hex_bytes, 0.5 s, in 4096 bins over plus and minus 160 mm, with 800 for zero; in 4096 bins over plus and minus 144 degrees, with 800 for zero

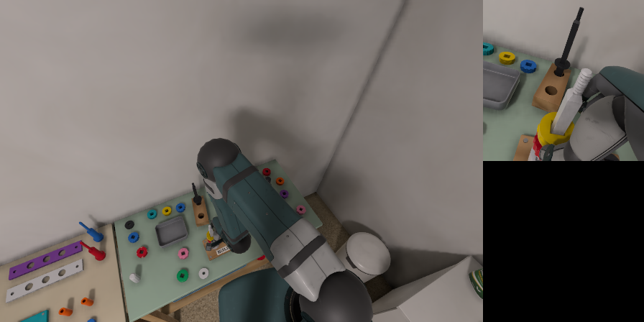R -120 945 371, -39 92 -7, -18 0 98, 26, tips 14 19 124, 15 74 125, 7 44 63. Base. Camera 1071, 0 78 62, 100 0 0

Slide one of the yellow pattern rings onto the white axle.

7C6800889800800800B6C7E775F8197F28A1818800800800800800800
